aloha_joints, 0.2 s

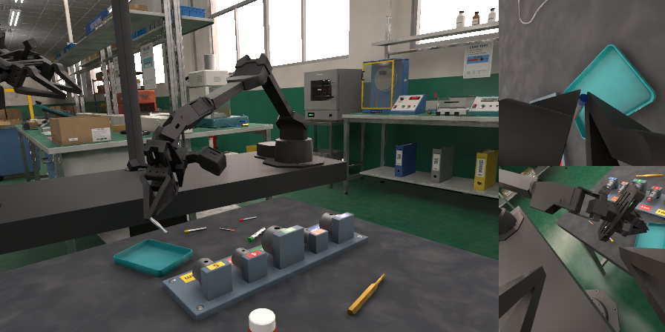R joints 49 -41 136 27 34 157, 220 -205 285, 32 76 -57, 87 -47 -14, 66. L joints 63 49 60 -33 32 145, 421 -114 73, 56 -46 -69, -63 31 -71, 6. Camera 989 -243 261, -85 49 -20, 51 86 -4
[1.103, 0.856, 1.046, -0.579, 0.553, 2.538, 0.09, 0.860, -0.721, 2.372, 0.468, 0.600, 2.734, 1.00]

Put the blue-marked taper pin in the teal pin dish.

[1.122, 0.898, 1.017, -0.653, 0.562, 2.571, 0.00, 0.860, -0.721, 2.372, 0.468, 0.600, 2.734, 1.00]
